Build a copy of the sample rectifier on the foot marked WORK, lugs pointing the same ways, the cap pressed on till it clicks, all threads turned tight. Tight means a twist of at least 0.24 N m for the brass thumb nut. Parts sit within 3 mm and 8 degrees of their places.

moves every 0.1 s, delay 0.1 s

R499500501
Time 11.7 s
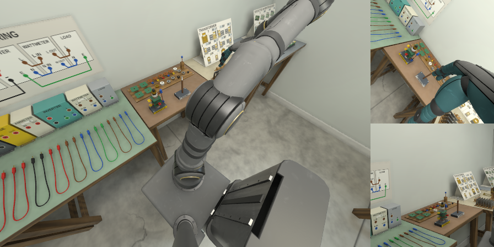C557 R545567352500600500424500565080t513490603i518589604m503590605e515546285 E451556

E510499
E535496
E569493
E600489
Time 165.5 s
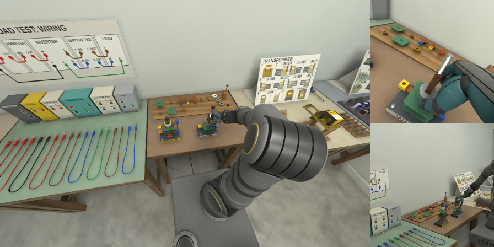C551 R534627360462592494484500599015t513520604i513559605m505538553e540539277 E490552

R500482500
R500482500
R500481501
R500481501e509501487
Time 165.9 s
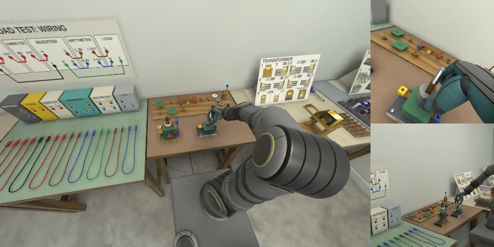C551 R534621360462592494485500599015t513520604i513559605m505538553e543539272 E490552

R500481501
R500481500
R501482500
R501482500
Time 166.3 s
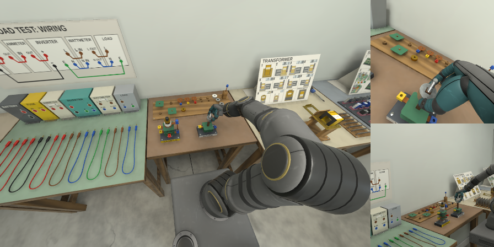C551 R534615360462592494484500599015t513520604i513559605m505538553e545540268 E490552

R500480501
R500478501t500511498
R500472501
R499469504
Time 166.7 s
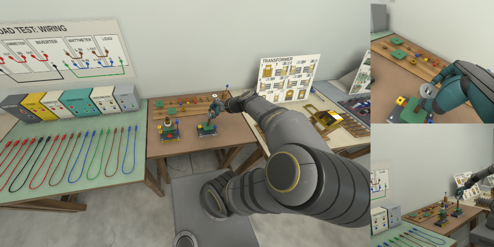C551 R534608360462592494484500599015t513520604i513559605m505538553e546540265 E490552

R495478520
R490492540
R487513555
R486528561
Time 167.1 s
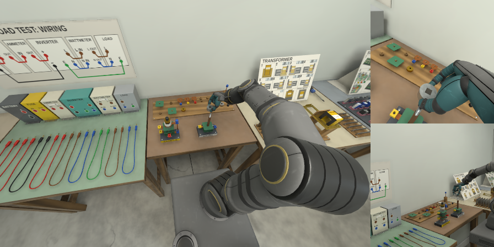C551 R531604370462592493484501599015t512520605i513559605m505538553e541539274 E490552

R487539560
R488546558
R489551554
R491554550
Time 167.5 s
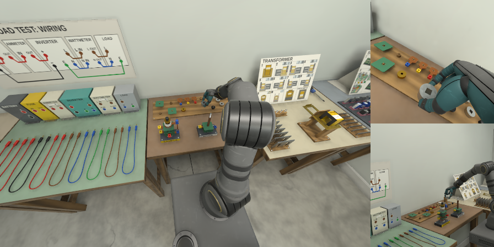C551 R527617389462592493484501599015t512520605i513559605m505538553e529545298 E490552

R493553543
R495550535
R497543524
R498535514
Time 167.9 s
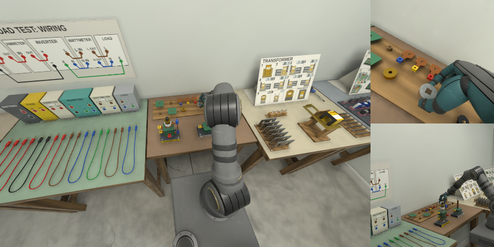C551 R525634401462592493484501599015t512520605i513559605m505538553e526555314 E490552

R500522506
R500511502
hold
hold
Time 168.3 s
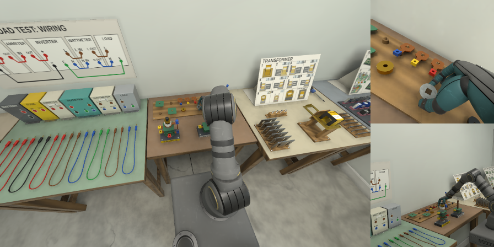C551 R524639402462592494484500599015t512520605i513559605m505538553e526557317 E490552

hold
R501504500
R501508500
R501511500
R500511501
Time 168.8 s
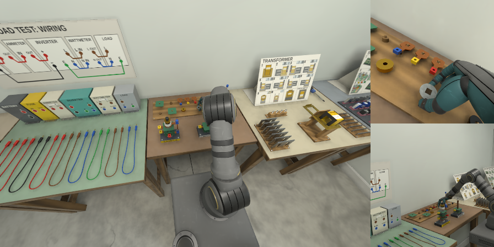C551 R524641403462592494484500599015t512520605i513559605m505538553e526558317 E490552

R500508500
hold
hold
hold
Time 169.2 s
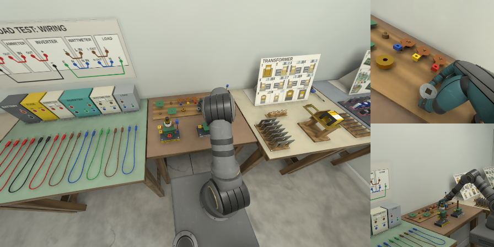C551 R524643402462592494484500599015t512520605i513559605m505538553e526559318 E490552

Rt501508498i501492498
Rt500503500i500497500
Rt500499500i500501500
Rt500499500i500501500
Rt500498500i500502500
Rt500498500i500502500
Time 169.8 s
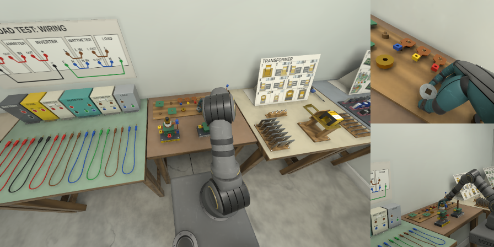C551 R524643402462592494484500599019t512518605i513561605m505538553e526559318 E490552

Rt500494500i500506500m500500501
Rt500494500i500506500m500499505
Rt501495500m500500505
Rm500500505
Rm500500505
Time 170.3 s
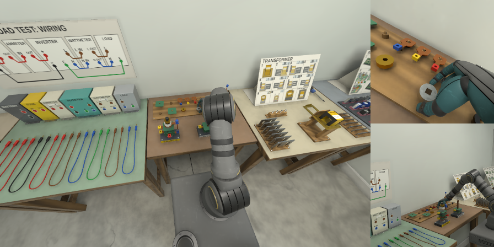C551 R524643402462592494484500599027t512512605i513567605m505537557e526559318 E490552

hold
Rm500499503
hold
hold
Rm500500501
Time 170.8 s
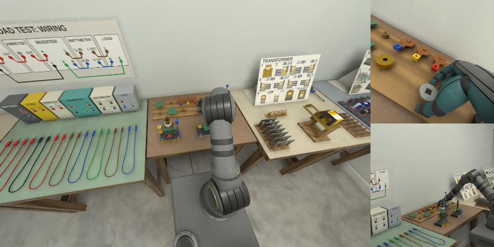C551 R524643402462592494484500599027t513512605i513567605m505537562e526559318 E490552

R500498501
R500489501
R500479500
R501473500
R500473500
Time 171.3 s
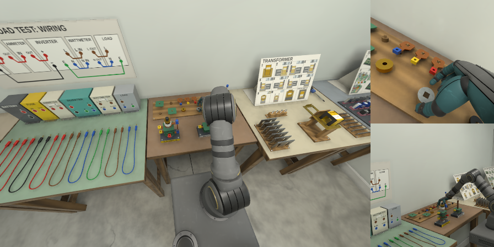C551 R524638403462592494484500599027t513512605i513567605m505537563e526557316 E490552

R501481500
hold
hold
R500499500
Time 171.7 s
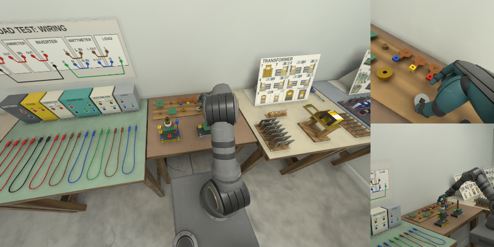C551 R524634403462592494484500599027t513512605i513567605m505537563e526555315 E490552

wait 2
Rt500499500i500501500
Rt500495501i500507501
Rt500487500i500515500
Rt500481499i500516499
Rt500483498i500515498
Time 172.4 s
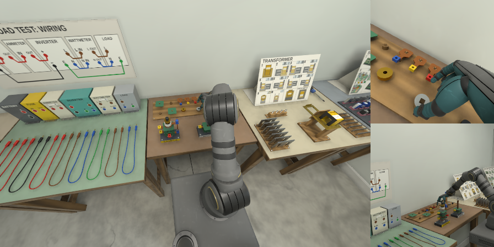C551 R524634403462592494484500599044t513501605i512580606m505537563e526555314 E490552

hold
hold
hold
hold
R505497487t500505501i500495501
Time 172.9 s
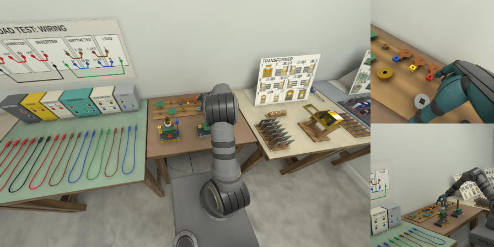C551 R524634403462592494484500599060t513490603i512589604m505537563e526555314 E490552

R511495473t500509499i500490498
R520491456t500510497i500490497e508477470
R527489445i500494495e512474462
R530488438t500505494i500496494
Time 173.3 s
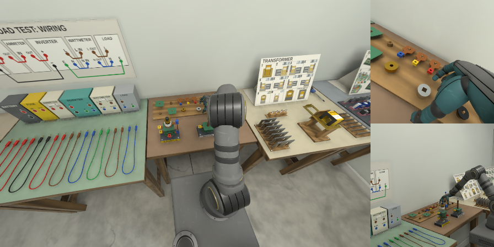C551 R530631391462592494485500599044t513500602i513577602m505537563e529549306 E490552

R530489434t500504498i500498499
R523491432t500511500i501489499m500500498
R514493433499499500500t500501499i500499500m499500500
R502495443t500499497i500501498
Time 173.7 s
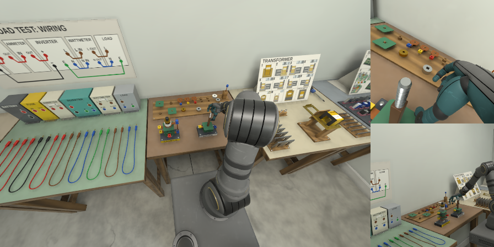C551 R538628369462592495485499599032t513508600i513570599m505537562e536541288 E490552

R494496456m500500501
R492498474499499500500i500503499
hold
hold
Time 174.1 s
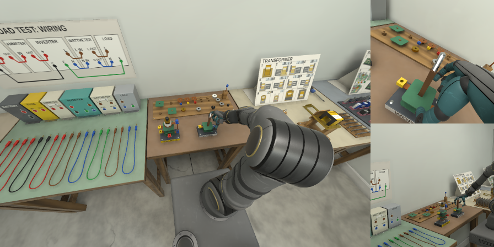C551 R536627358462592494484500599039t513504597i513575598m505537562e541539276 E490552

R500500500
hold
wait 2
R495505504
R491512507
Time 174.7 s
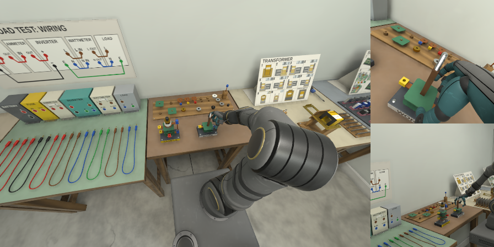C551 R536627358462592494484500599039t513504597i513575598m505537562e540539276 E490552

R490519508
R494522505
R498517502
R500510501
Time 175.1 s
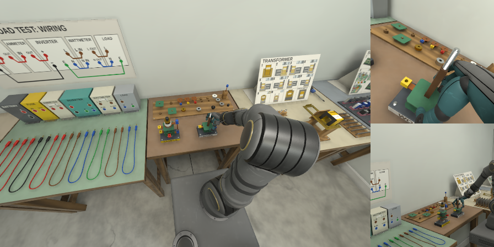C551 R533633360462592493484500599039t513504597i513575598m505537562e538540283 E490552

hold
hold
hold
Rt500502497i500498497
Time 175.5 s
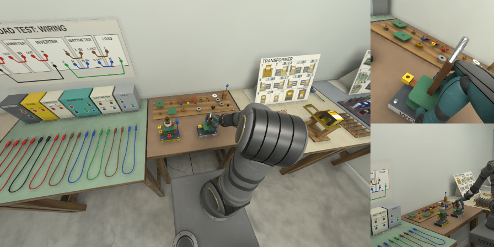C551 R533635360462592494484500599038t513504596i513574597m505537562e537540284 E490552

Rt500508494i500492493
Rt500508497i500492497
Rt500502501i500498501m500500499
Rt500502502i501498502m500500497
Rt500503502i501497502
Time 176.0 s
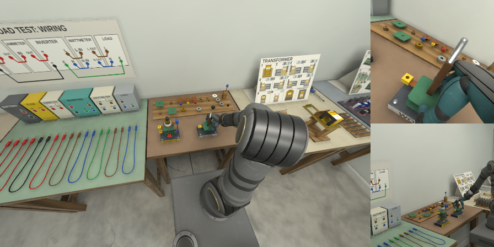C551 R533634360462592494484500599031t513509594i513569595m505537562e537540283 E490552

Rt500505498i501495498m500500497
Rm500500497
hold
Rm500500497
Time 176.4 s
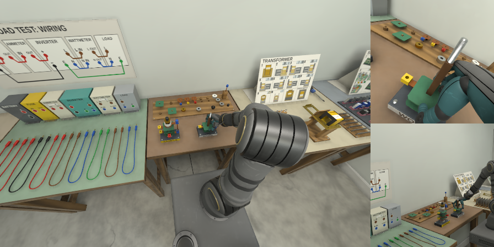C551 R533634360462592494484500599031t513509593i514569594m505537557e537540283 E490552

Ri500495499
hold
R500500500m500500498
R500498500
R500496500
R500496501m500501498
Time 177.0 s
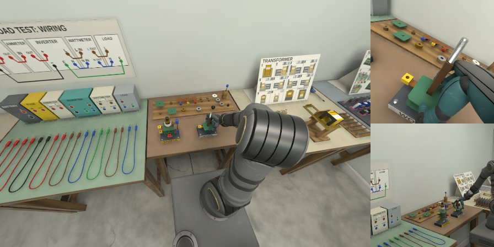C551 R533634360462592494484500599031t513509593i513570594m505537554e538540283 E490552

R500497501
hold
hold
hold
R500494500
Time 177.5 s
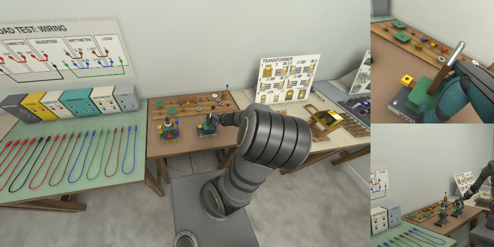C551 R533633360462592494484500599032t513509593i513570594m505538553e538540282 E490552

R500489500500499500500
R500484500
R500483500
R500482501
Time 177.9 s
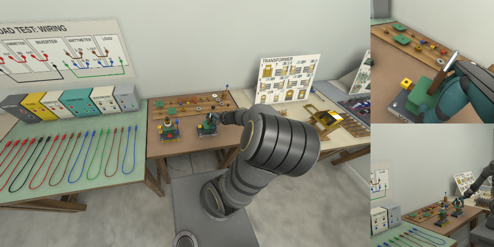C551 R533629360462592493483500599032t513509593i513570594m505538553e539539279 E490552

R500482501
R500482501
R500482500
R500482500
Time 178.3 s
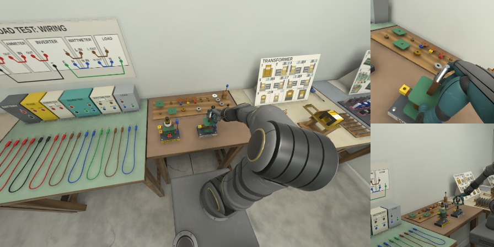C551 R533623360462592493483500599032t513509593i513570594m505538553e541539274 E490552

R501482500
R501482501
R500481501
R500481500
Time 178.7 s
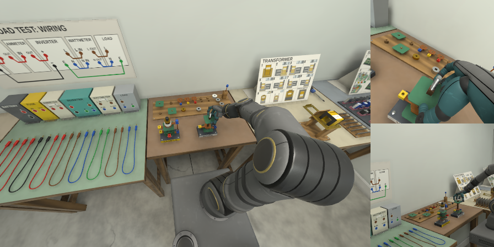C551 R533617360462592493483500599032t513509593i513570594m505538553e542539270 E490552

R500480500
R500476500
R499471502500501500500
R491466508500506501500
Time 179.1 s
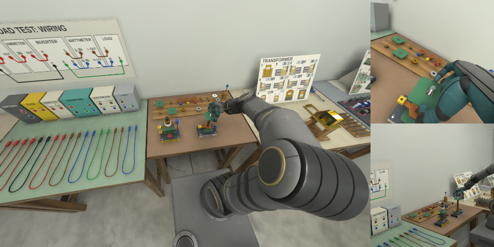C551 R533610360462592493483500599032t513509593i513570594m505538553e543540266 E490552

R480465515500511500500
R469471521500517500500
R461481525500522500500
R457491527500525500500
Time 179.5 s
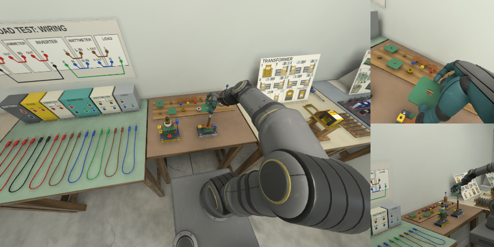C551 R525600365462592499499500600032t513509593i513570594m505538553e541540264 E490552

R455498527500526501500
R454503526501525501500
R454507524501525501500
R453511523501525501500
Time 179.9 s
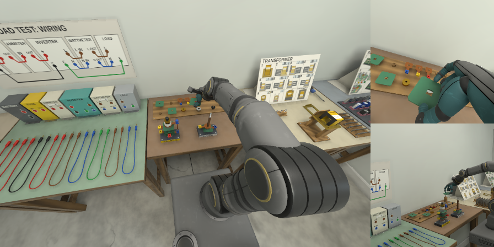C551 R510600374463593510527501596032t513509593i513570594m505538553e536539269 E490552

R453514522500526501500
R454516522501526501500
R454518522501526501500
R455520521502526501500
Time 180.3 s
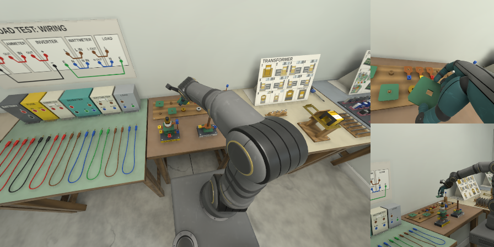C551 R495606381467593519554501584032t513509593i513570594m505538553e532540282 E490552

R456523520502526500500
R456526519502526500500
R457528518501526500500
R457531516501526500500
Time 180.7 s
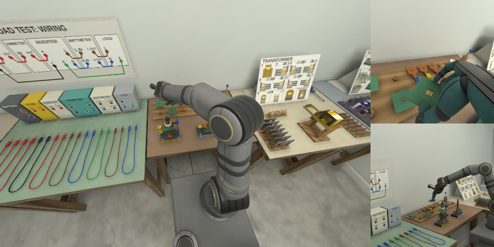C551 R480614388475592529576501565032t513509593i513570594m505538553e525546301 E490552

R459534515501526500500
R460537513501525500500
R463539512501525500500
R467539510500523500500
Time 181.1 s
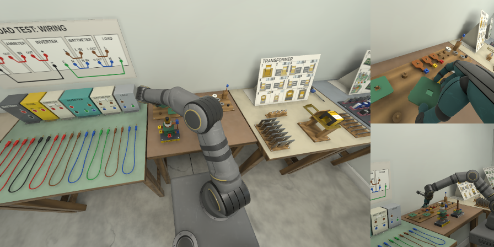C551 R467626392484592535591500541032t513509593i513570594m505538553e510562315 E490552

R473537507500521500500
R482532505500517500500
R489526502501513500500
R496516501
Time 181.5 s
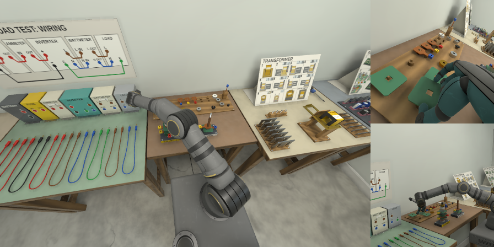C552 R459643390493592538598500519032t513509593i513570594m505538553e495586315 E490552

hold
hold
hold
hold
hold
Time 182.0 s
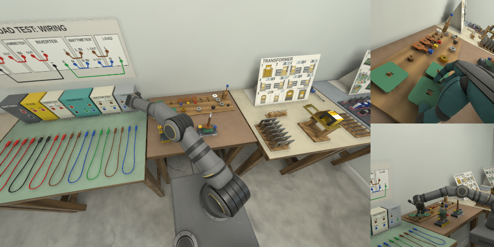C552 R458645390494592539599500516032t513509593i513570594m505538553e494588315 E490552

R501499501
R501498501
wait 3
R502504500
R502508500
R502512501
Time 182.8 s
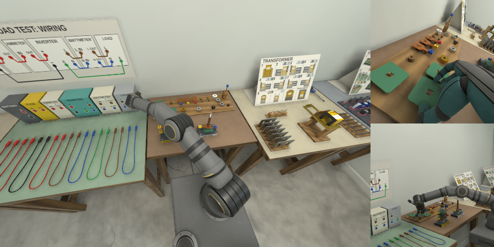C552 R458645391494592539599500516032t513509593i513570594m505538553e494589315 E490552

R501513501
hold
R501504500
hold
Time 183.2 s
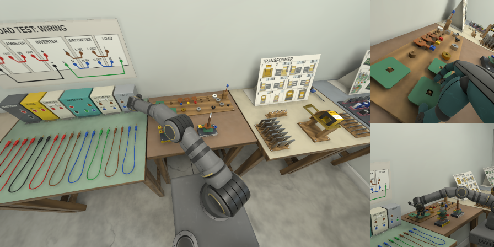C552 R458649391494592539599500516032t513509593i513570594m505538553e494590316 E490552

hold
hold
Rt500503500i500497499
Rt501500500i500499500
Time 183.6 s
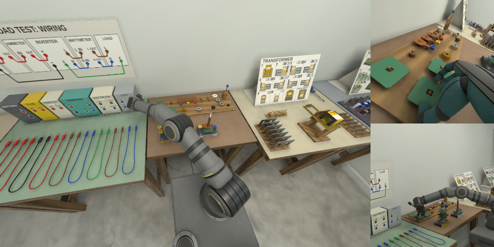C552 R459649391494592539599500516032t513509593i513570594m505538553e494590316 E490552

Rt502499501i500501501
Rt501498502i500502503
Rt499496504i500503504
R501500500i500503503m500499504
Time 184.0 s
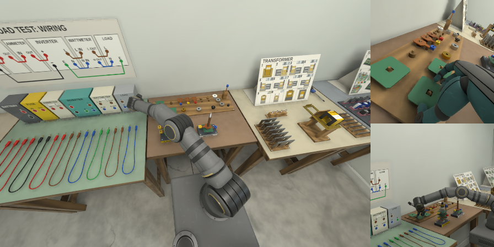C552 R459649391494592539599500516035t514507595i513572596m505538553e494590316 E490552

Rt499497502i500503501m500498506
Rm500499507
Rm500500505
Rm500500504
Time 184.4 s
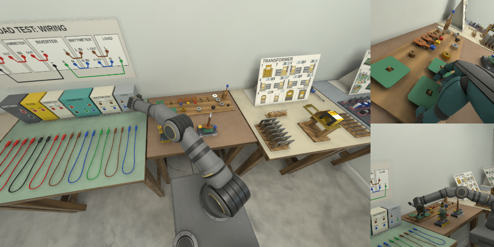C552 R459649391494592539599500516038t513504597i513575597m505536560e494590316 E490552

hold
hold
R501493500
R501483500
R501474500
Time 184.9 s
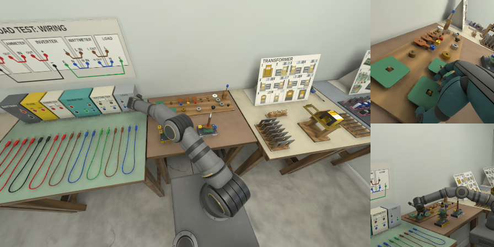C552 R459648391494592539599500516038t513504597i513575597m505536562e494589315 E490552

R501471500
R501477500
R501485500
hold
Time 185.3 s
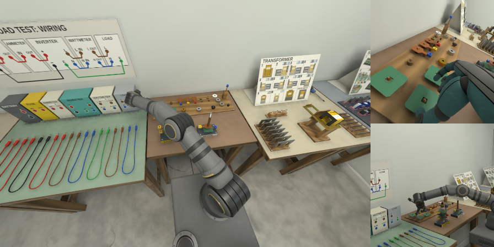C552 R459640391494592539599500516038t513504597i513575597m505536562e494586314 E490552

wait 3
Ri500501501
Rt500497503i499504504
Rt501492506i500509506
Rt500488506i500511505
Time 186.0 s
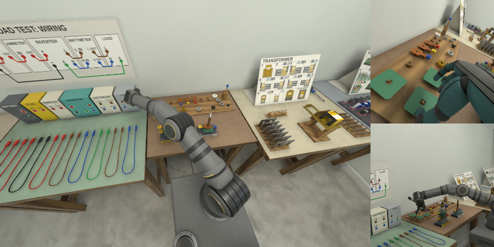C552 R459639391494592539599500516042t513502598i512578600m505536562e494586314 E490552

Rt502489504i501509503
Rt501494501
Rt499498500
Rt498499500
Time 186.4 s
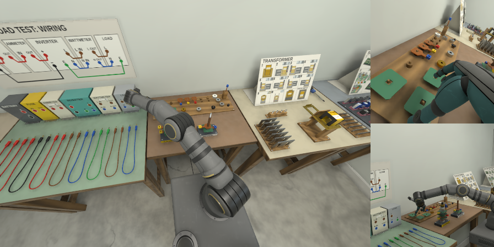C552 R459639391494592539599500516059t515491604i513589604m505536562e494586314 E490552

hold
R506495500t500501501i500498501
R515487499t500502501
R528478496
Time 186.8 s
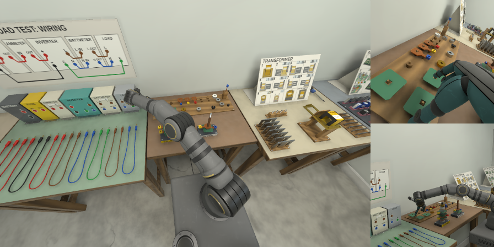C552 R460638391494592539599500516058t513491604i513587604m505536562e495584314 E490552

R541473488
R550472480
R555474472
R555477466499501500500
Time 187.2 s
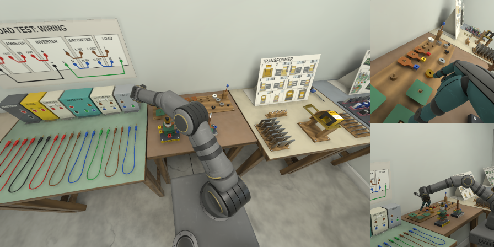C552 R474629385493592539599500517057t513492604i513587605m505536562e507567309 E490552

R554481461
R553484458499501500500
R552486456
R551487455
